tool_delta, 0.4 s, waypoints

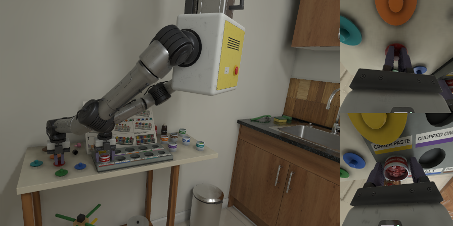R -285 493 980, 0 100 -1, 88 0 47, 62. L -499 516 959, 0 100 0, 88 0 47, 14. Base. Camera 537, 2 24 97, 100 -8 0

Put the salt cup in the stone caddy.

R508539449499501500506 L484540442500500499495 B500500500
